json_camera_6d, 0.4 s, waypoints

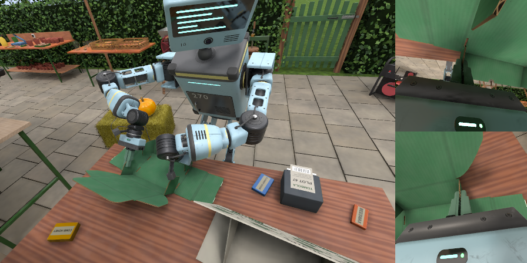R -310 142 802, -22 98 -1, -90 -20 39, 2. L -46 132 794, 28 39 88, -90 -22 38, 2. Base. Camera 657, -9 -78 -62
{"right": {"position": [-0.310, 0.142, 0.802], "rotation": [-0.382, -0.093, -0.920, -0.898, -0.200, 0.393], "gripper": 0.002}, "left": {"position": [-0.046, 0.132, 0.794], "rotation": [-0.343, 0.894, -0.287, -0.897, -0.222, 0.381], "gripper": 0.002}, "base": [0.000, 0.000, 0.000]}

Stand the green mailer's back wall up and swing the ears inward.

{"right": {"position": [-0.309, 0.144, 0.804], "rotation": [-0.367, -0.081, -0.927, -0.904, -0.201, 0.376], "gripper": 0.000}, "left": {"position": [-0.053, 0.162, 0.796], "rotation": [-0.358, 0.858, -0.368, -0.901, -0.215, 0.376], "gripper": 0.003}, "base": [-0.001, 0.000, 0.000]}
